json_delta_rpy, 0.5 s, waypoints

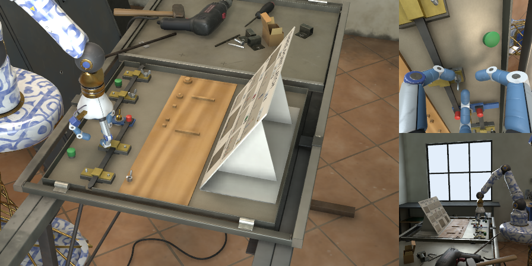R 401 -69 928, 1 0 -100, -75 66 -1, 41, tips 0 -29 133, 24 14 133, -25 14 133. Base. Camera 1014 -1362 2024, -20 77 -61, 97 26 1

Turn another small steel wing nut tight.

{"arm": {"position": {"x": 28.4, "y": -0.2, "z": -0.2}, "rotation": {"roll": 0.1, "pitch": 0.1, "yaw": -0.1}, "grip": 0.28, "thumb": {"thumb_x": 0.0, "thumb_y": 1.2, "thumb_z": -0.2}, "index": {"index_x": 0.0, "index_y": -0.5, "index_z": -0.3}, "middle": {"middle_x": 0.1, "middle_y": -0.4, "middle_z": -0.5}}, "base": {"forward": -0.1, "left": -0.1, "turn_left": 0.0}}
